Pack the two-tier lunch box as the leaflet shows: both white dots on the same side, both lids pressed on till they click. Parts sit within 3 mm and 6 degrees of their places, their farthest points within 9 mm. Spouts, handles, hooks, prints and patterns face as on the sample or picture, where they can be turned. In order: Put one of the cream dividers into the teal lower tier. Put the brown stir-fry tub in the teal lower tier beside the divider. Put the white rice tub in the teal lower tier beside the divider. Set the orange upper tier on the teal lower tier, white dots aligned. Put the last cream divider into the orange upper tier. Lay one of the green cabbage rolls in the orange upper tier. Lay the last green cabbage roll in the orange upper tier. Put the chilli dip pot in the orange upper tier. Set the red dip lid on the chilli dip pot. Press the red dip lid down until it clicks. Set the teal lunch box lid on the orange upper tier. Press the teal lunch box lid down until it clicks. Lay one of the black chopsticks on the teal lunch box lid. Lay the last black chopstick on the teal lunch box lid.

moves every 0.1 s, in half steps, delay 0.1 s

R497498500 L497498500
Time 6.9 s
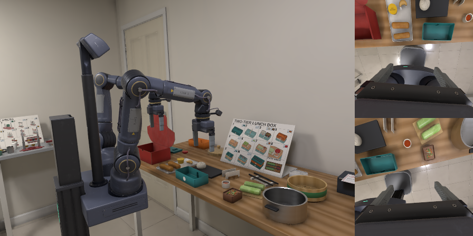C509 R521580521500600500550500414110e456503482 L464567582500600500551500414110e390498607

R497492500 L497494500
R497480500e500482500 L497480500e500482500
R497464500e500464500 L497464500e500464500
R497452500e500456500 L497452500e500456500
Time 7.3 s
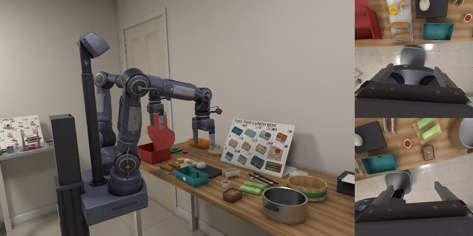C509 R522577521500600500550500414110e456501482 L464563582500600500551500414110e390497607

R497448500e497456500 L497448500e498458501
R496452501e500458500 L497454500e500458500
R496460501e500458500 L496462501e500458500
R497474500e503462500 L497474500e502462499
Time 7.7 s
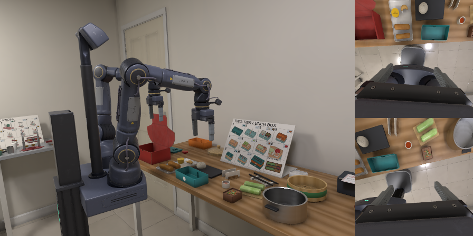C509 R521566521500600500550500414110e456492482 L464553582500600500551500414110e390488607

L497490500
hold
hold
hold
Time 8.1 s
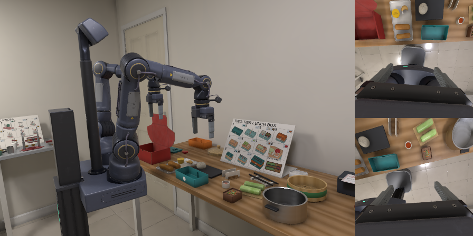C509 R521565521500600500550500414110e456487482 L464551582500600500551500414110e390483607

hold
R505506509500500500460 L493496513
R513518523500502500460 L488496530
R524532540500504500460 L482494551
R531544552500504500500 L475492568
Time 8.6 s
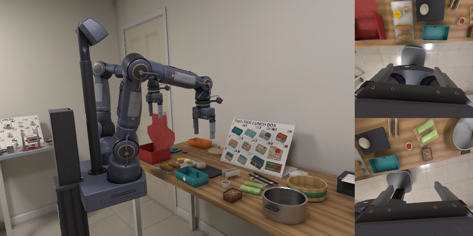C509 R523567523500600500550500413109e459488483 L463551585500600500551500414110e389483608

R540556563500504497460 L471490585
R545562569500506497460 L468488595
R545562569500506500460 L466488599
R545562569500506500471 L468488598
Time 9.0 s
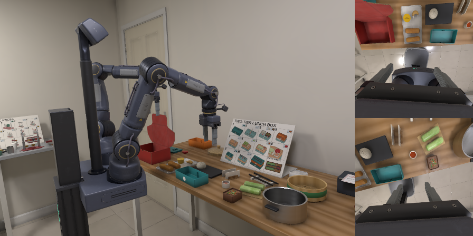C509 R532579536500600500546500411051e475493490 L457549603500600500551500414110e380484614

R546564571502506499500 L466488599
R546562571502506499500 L467488596
R549564571500506497500 L468488588
R548564572500506497500 L473490575
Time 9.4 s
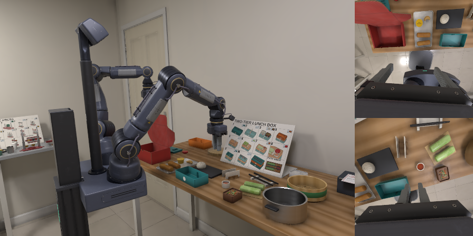C509 R543593552499600500542500409022e491502502 L451547624500600500551500414110e373486617

R546564571502506499500 L481494556
R547562568502506499500 L486494537
R544556562502504499500 L493496516
R539550556500504497500
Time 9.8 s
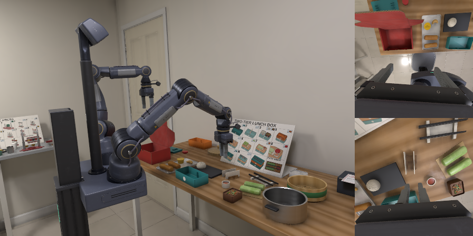C509 R553607568500600500538500408022e503516517 L446545638500600500550500414110e371487618

R528538541
R517524527500502500500
R509508511
hold
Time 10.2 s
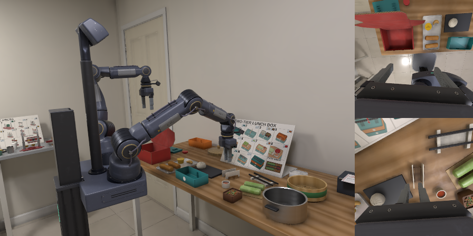C509 R560616577500600500536500407022e508527527 L446545638500600500551500414110e370487618

hold
hold
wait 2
R497498497 L497498497
R497496497
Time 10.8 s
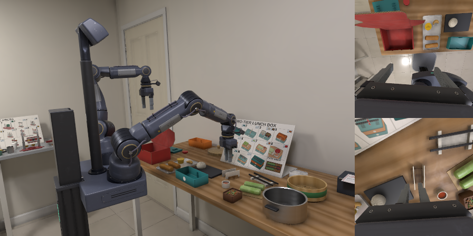C509 R561617578500600500536500407022e508528527 L446545638500600500551500414110e370487618

hold
hold
hold
R499508498
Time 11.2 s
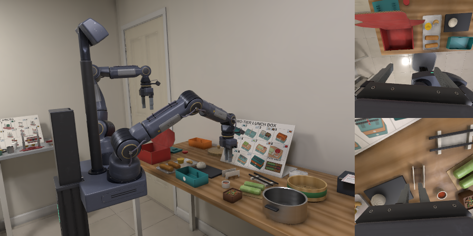C509 R560616578500600500536500407022e508527527 L446545638500600500551500414110e370487618

R499520498502502499500
R499534498
R502542499500502500500
R502544499
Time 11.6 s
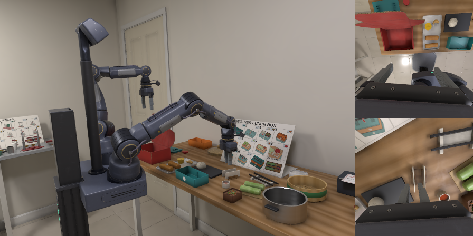C509 R560622578500600500535500406022e509529528 L446545638500600500551500414110e370487618

R500538500e511526501
R499532498
R497524500
R499514498
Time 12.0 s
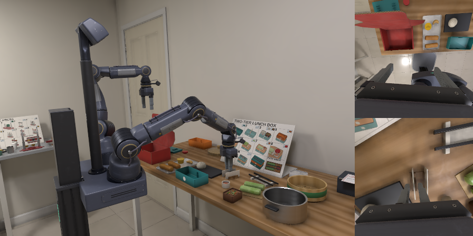C509 R561630578500600500535500406022e511535528 L446545638500600500551500414110e370487618

R499508498
hold
hold
R497498500500500500478
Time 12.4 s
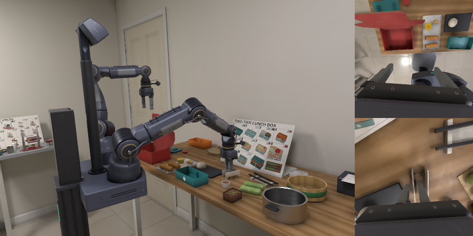C509 R561632578500600500535500406022e512536529 L446545638500600500551500414110e370487618

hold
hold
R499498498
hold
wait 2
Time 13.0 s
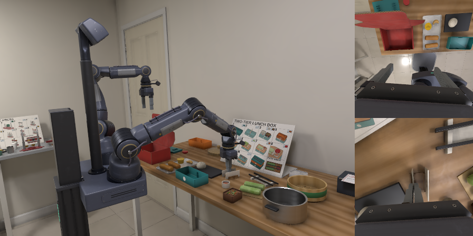C509 R561632578500600500535500406002e512536529 L446545638500600500551500414110e370487618

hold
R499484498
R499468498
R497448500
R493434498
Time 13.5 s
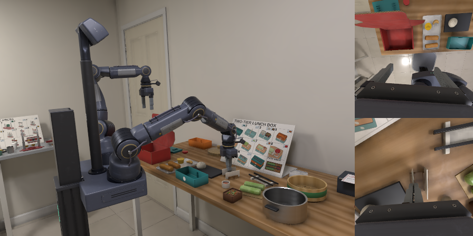C509 R561629578500600500535500406002e511534528 L446545638500600500551500414110e370487618

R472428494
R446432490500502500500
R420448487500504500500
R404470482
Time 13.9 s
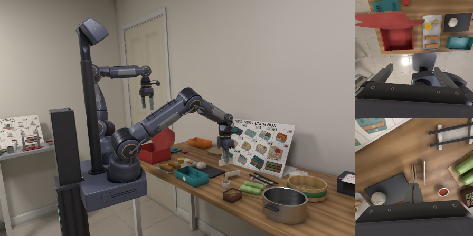C509 R555615577501600500534500406002e506522525 L446545638500600500551500414110e370487618

R395486481500502500500
R395496481500504500500
R393502481e465460479
R395508481500504503500
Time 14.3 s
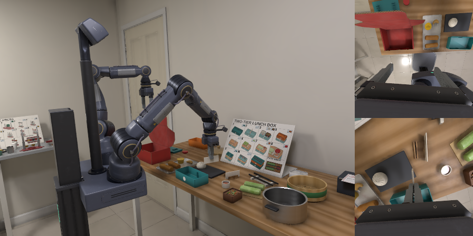C509 R533611573501600501532500405002e496508519 L446545638500600500551500414110e370486618

R407514483
R419518485500502500500
R442518488500502500500
R464514493
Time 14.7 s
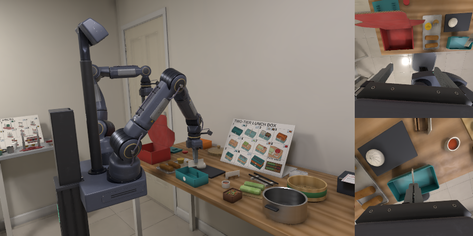C509 R513614570501600500530500404002e490501517 L446545638500600500551500414110e371487618

R482506497
R493502498
hold
R499498498
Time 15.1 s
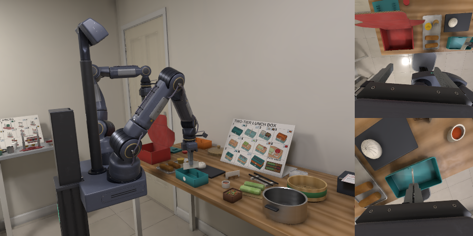C509 R508616569500600500529500404002e489501518 L446545638500600500551500414110e371487618

R499500498
R499508498
R499518498500498500500
R500520500
R500520500
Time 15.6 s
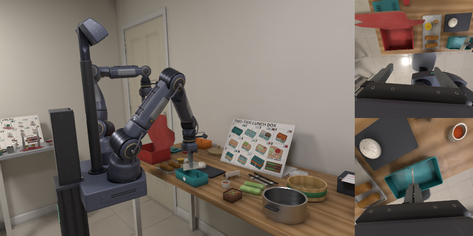C509 R508618569500600500529500404002e490502519 L446545638500600500551500414110e371487618

R499518498
R496516498500498500500
R497508500500494500500
R500502500500490500500
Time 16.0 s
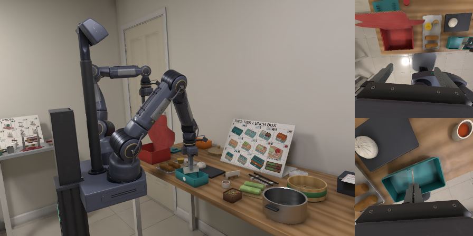C509 R508622569500600500530500405002e491504521 L446545638500600500551500414110e371487618

R499498498500484500500
R499498498500476500500
R499500498500472500500
R499500498500474500500
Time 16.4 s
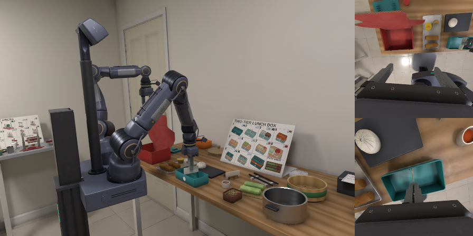C509 R508623569500600500542500409002e492504520 L446545638500600500551500414110e371487618

R499500498500480500500
R499500498502486499500
R499506498
R499514498
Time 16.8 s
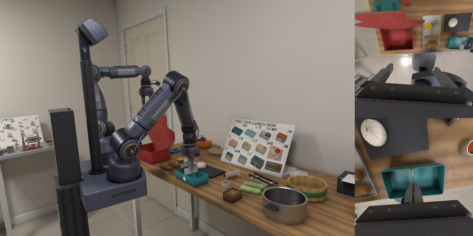C509 R508623569500600500556500417002e493505519 L446545638500600500551500414110e371487618

R499522498
R499526498
R499524498
R497522500
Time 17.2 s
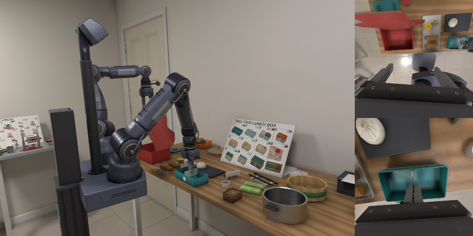C509 R508628569500600501556500417002e495507522 L446545638500600500551500414110e371487618

R500520500
R500516500
hold
hold
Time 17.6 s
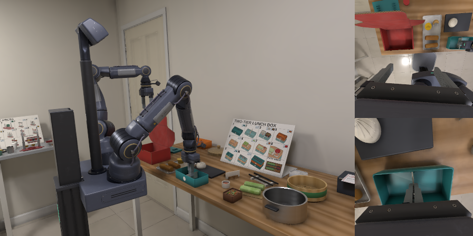C509 R508632569500600501556500417002e497510524 L446545638500600500551500414110e371487618

R497500497
R497500497500500500513
hold
R499500498
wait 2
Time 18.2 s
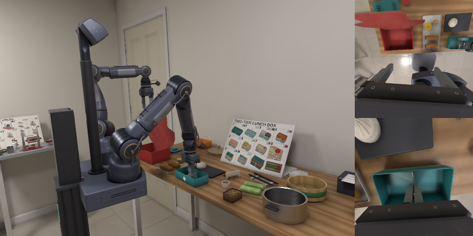C509 R508632569500600500556500417007e497510524 L446545638500600500551500414110e371487618

hold
R499496498
R499484498
R499468498
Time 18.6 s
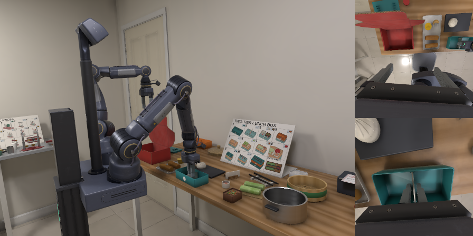C509 R508632569500600500556500417015e497510524 L446545638500600500551500414110e371487618

R499448498
R502438496e482474461
R517442473500498500500
R539456446500498500540
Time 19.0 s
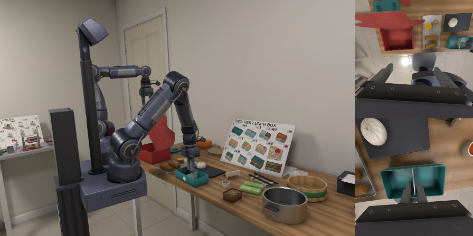C509 R508622569500600501556500417015e493505518 L446545638500600500551500414110e371487618

R555478425500496500540
R563496416500496500540
R567504411500496500540
R567504411500496500540
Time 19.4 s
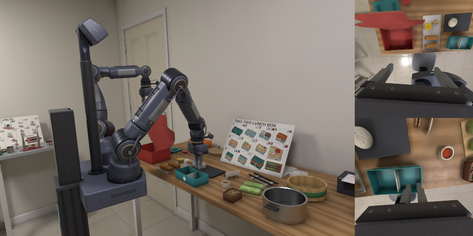C509 R519617554500600501558500419017e492502505 L446545638500600500551500414110e371487618

R568504409499496498540
R565504415499496498528
R566504413500496500500
R565502412500496500500
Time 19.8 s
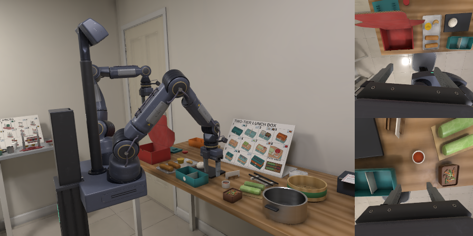C509 R534618535500600500561500421074e493505495 L446545638500600500551500414110e371487618

R562502417e514522460
R555502428499496498500e514524466
R539502446
R524502466
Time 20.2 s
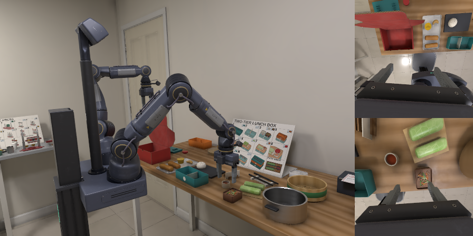C509 R548618517500600500563500422074e496509486 L446545638500600500551500414110e371487618

R512500483
hold
hold
hold
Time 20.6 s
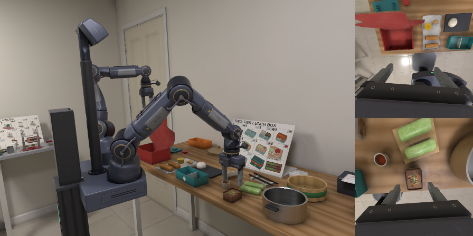C509 R552619512500600500563500423074e497511485 L446545638500600500551500414110e371487618

hold
hold
R497496503
hold
hold
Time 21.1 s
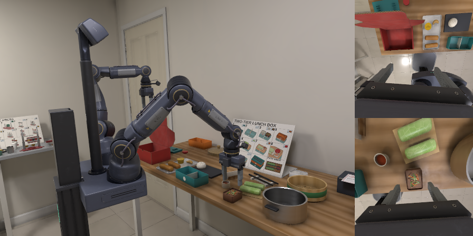C509 R551619513500600500563500423074e497511485 L446545638500600500551500414110e371487618

hold
R499516498500498500497
R497532497
R497544497
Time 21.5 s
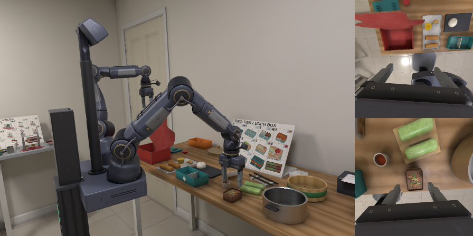C509 R551621513500600500564500423074e497511485 L446545638500600500551500414110e371487618

R496550498500498500497
R496548498
R497538500500500500497
R500520500
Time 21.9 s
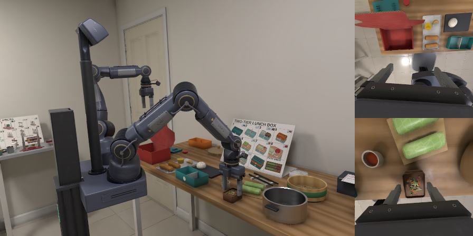C509 R551632512500600500565500424066e502517486 L446545638500600500551500414110e371487618

R499508498500500500497
R497502500
R498500501500500500497
hold
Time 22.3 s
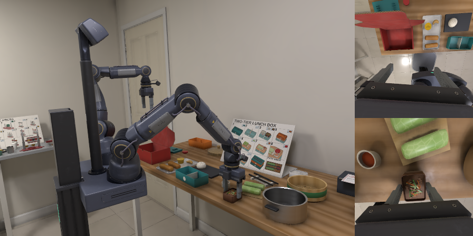C509 R551634512500600500565500424060e504519486 L446545638500600500551500414110e371487618

R499498498500500500497
hold
R497496500502500499497
hold
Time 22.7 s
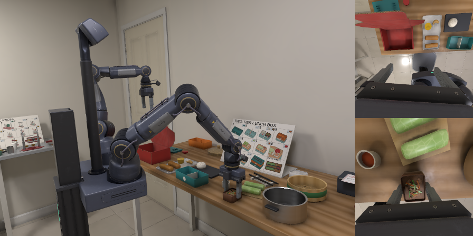C509 R551634512500600500565500424058e504519486 L446545638500600500551500414110e371487618

hold
R497484500500500500496
R498466501500500500508
R497446503500498500500
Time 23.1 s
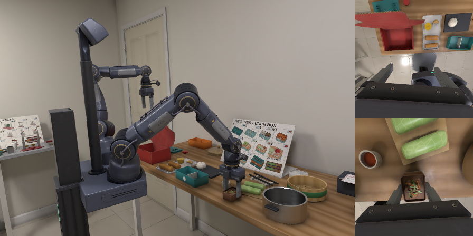C509 R551632512500600501565501424058e503518486 L446545638500600500551500414110e371487618

R491432508498492501500
R481436521500480500500
R472448535500470500500
R467460542500464500500
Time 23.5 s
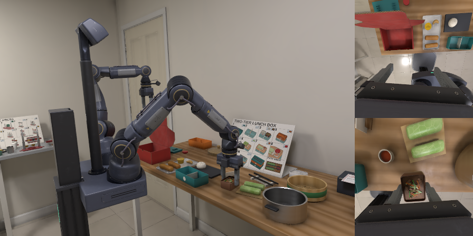C509 R549619515500600501572500431058e497511485 L446545638500600500551500414110e371487618

R466470540500464500500
R466480540500464500500
R466488540500462500500
R465492543500462500500
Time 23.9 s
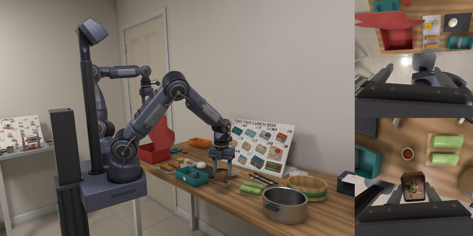C509 R542613525500600500589500454058e493506487 L446545638500600500551500414110e371487618

R464496542500464500500
R466498540500462500500
R467498542500462500500
R467498542500464500500e508504507
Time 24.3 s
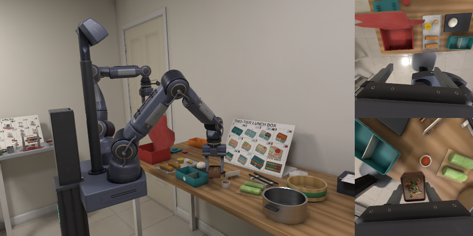C509 R534613534500600500598500481058e492505489 L446545638500600500551500414110e371487618

R466498540500464500500
R464500539500464500500
R464500542502462499500
R465502543501462502500
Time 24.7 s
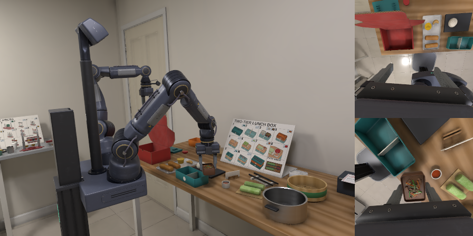C509 R527613543500600500600500509058e494506491 L446545638500600500551500414110e371487618

R467506542500464500500
R466508540500464500500
R467510539500464500500
R469512538500466500500
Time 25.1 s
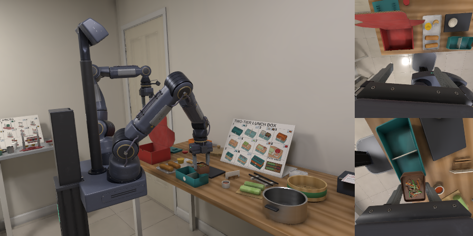C509 R520615552500600500593500537058e496507495 L446545638500600500551500414110e371487618

R472512533502470499500
R478510523503478500500
R486506514500486500500
R492502506500492500500
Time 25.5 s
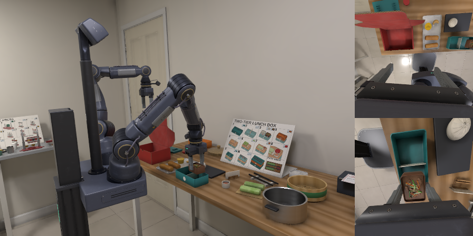C509 R515618559500600500584500555058e499509500 L446545638500600500551500414110e371487618

hold
hold
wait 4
R500498497
hold
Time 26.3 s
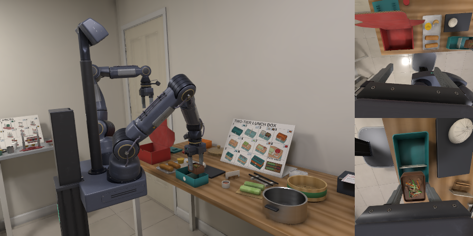C509 R514618559500600500582500557058e499509501 L446545638500600500551500414110e371487618

hold
hold
R498510501499502498500
R498522501
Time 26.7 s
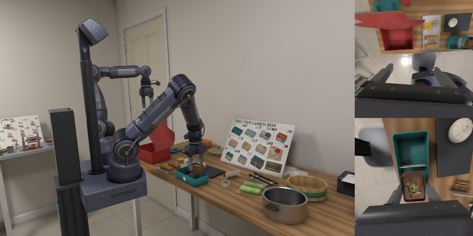C509 R515618559500600500582500557058e499509500 L446545638500600500551500414110e371487618

R498530501
R497534500
R499534498
R497532500
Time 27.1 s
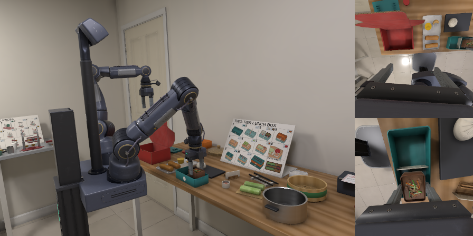C509 R515626560500600500583500556058e502513504 L446545638500600500551500414110e371487618

R497526500
R499524498
R499518498
R499514498
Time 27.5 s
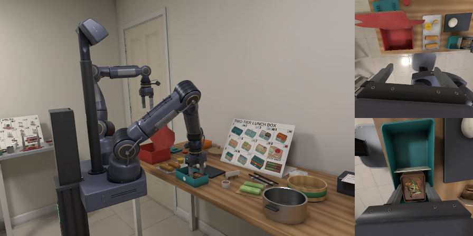C509 R515632560500600500583500556058e505516506 L446545638500600500551500414110e371487618

R499506498
hold
hold
hold
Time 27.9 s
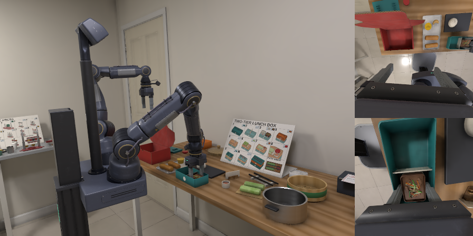C509 R515633560500600500583500556058e505517507 L446545638500600500551500414110e370487618

hold
hold
R499500498500500500510
R499500498500500500506
